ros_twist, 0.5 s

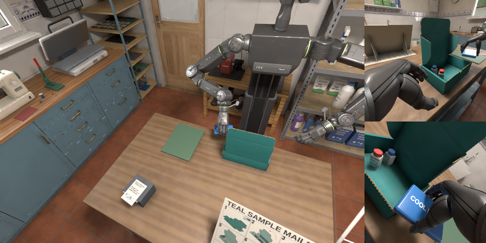R 411 -189 968, 0 0 -100, 98 21 0, 65, tips 12 0 106, 18 78 106, 3 78 105, -10 78 102, -23 76 91. L 381 195 1004, -19 -65 -74, -91 40 -12, 48, tips 13 -9 104, 18 -70 106, 3 -70 105, -10 -70 102, -23 -72 92. Base. Camera 1181 -107 1832, -64 -29 -71, -33 94 -9

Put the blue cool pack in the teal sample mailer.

right_twist: {linear: {x: 0.097, y: 0.145, z: -0.055}, angular: {x: -0.01, y: 0.00, z: 0.07}}
right_gripper: {position: 0.050}
right_thumb: {thumb_x: 0.000, thumb_y: 0.000, thumb_z: 0.000}
right_index: {index_x: 0.000, index_y: 0.000, index_z: 0.000}
right_middle: {middle_x: 0.000, middle_y: 0.000, middle_z: 0.000}
right_ring: {ring_x: 0.000, ring_y: 0.000, ring_z: 0.000}
right_little: {little_x: 0.000, little_y: 0.000, little_z: 0.000}
left_twist: {linear: {x: 0.000, y: 0.001, z: 0.000}, angular: {x: 0.00, y: 0.00, z: 0.00}}
left_gripper: {position: 0.048}
left_thumb: {thumb_x: 0.000, thumb_y: 0.000, thumb_z: 0.000}
left_index: {index_x: 0.000, index_y: 0.000, index_z: 0.000}
left_middle: {middle_x: 0.000, middle_y: 0.000, middle_z: 0.000}
left_ring: {ring_x: 0.000, ring_y: 0.000, ring_z: 0.000}
left_little: {little_x: 0.000, little_y: 0.000, little_z: 0.000}
cmd_vel: {linear: {x: 0.000, y: 0.000}, angular: {z: 0.000}}
